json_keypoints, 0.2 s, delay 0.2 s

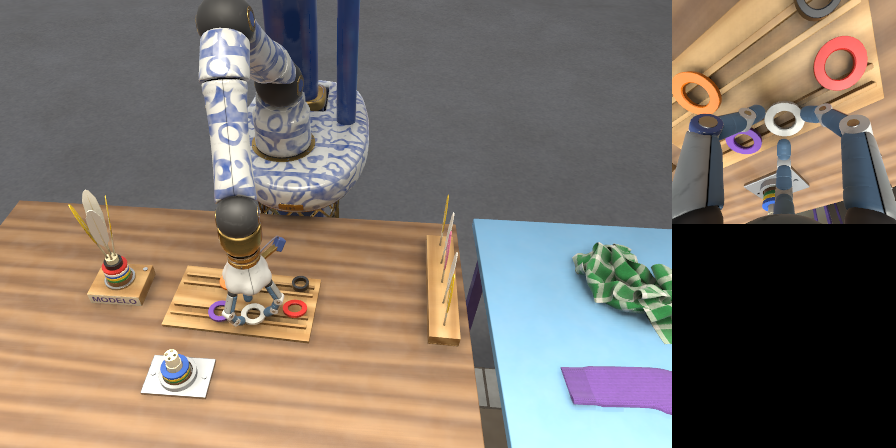R 522 -1 35, 0 0 -100, 90 44 0, 46, tips 0 -33 145, 26 15 145, -27 16 145. Base. Camera 1155 207 885, -72 -5 -69, -7 100 1
{"arm": {"points": [522.1, -0.4, 155.4, 492.5, -15.4, 35.4, 552.1, 13.7, 35.4], "thumb": [0.0, -32.6, 145.4], "index": [25.9, 14.8, 145.2], "middle": [-26.9, 15.5, 145.2]}, "base": [0.0, 0.0, 0.000]}

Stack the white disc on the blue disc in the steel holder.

{"arm": {"points": [522.4, -0.2, 145.5, 489.2, -17.2, 25.5, 556.4, 15.7, 25.5], "thumb": [0.0, -35.5, 145.9], "index": [31.2, 17.7, 146.0], "middle": [-30.8, 17.7, 147.0]}, "base": [-0.1, 0.1, 0.000]}
